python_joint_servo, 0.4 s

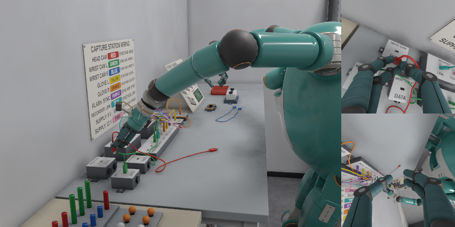R joints 67 91 -64 92 -33 77 16, 415 -308 1005, -12 74 -67, -97 7 25, 23, tips 0 -21 145, 12 19 147, -12 19 147. L joints 91 71 -98 90 -120 35 -8, 653 332 912, 65 -2 -76, 26 -93 25, 1, tips 0 11 145, 12 -16 147, -12 2 145. Torso joints 473. Base. Camera 201 1359 1275, 25 -94 -24, -97 -25 -3
right.servo_j([1.176, 1.594, -1.122, 1.604, -0.581, 1.340, 0.280])
right.gripper.move(0.023)
right.move_thumb(0.000, -0.021, 0.145)
right.move_index(0.012, 0.019, 0.147)
right.move_middle(-0.012, 0.019, 0.147)
left.servo_j([1.586, 1.238, -1.705, 1.562, -2.093, 0.605, -0.138])
left.gripper.move(0.001)
left.move_thumb(0.000, 0.011, 0.145)
left.move_index(0.012, -0.016, 0.147)
left.move_middle(-0.012, 0.002, 0.145)
torso.move(0.473)
base.move(0.000, 0.000, 0.000)

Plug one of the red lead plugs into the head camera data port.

right.move_thumb(0.000, -0.020, 0.145)
right.move_middle(-0.012, 0.020, 0.147)
left.servo_j([1.565, 1.222, -1.698, 1.544, -2.146, 0.593, -0.109])
left.gripper.move(0.000)
left.move_thumb(0.000, 0.008, 0.144)
left.move_index(0.012, -0.010, 0.145)
left.move_middle(-0.012, 0.001, 0.145)
